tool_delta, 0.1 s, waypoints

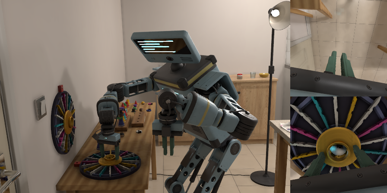R -209 628 1408, 0 100 0, -91 0 41, 74. L 68 464 1056, 0 100 0, 97 0 -24, 13. Base. Camera 678, -1 23 97, 100 5 0

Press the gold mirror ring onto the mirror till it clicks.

R500499485501500500500 L500500500501500499500 B500500500
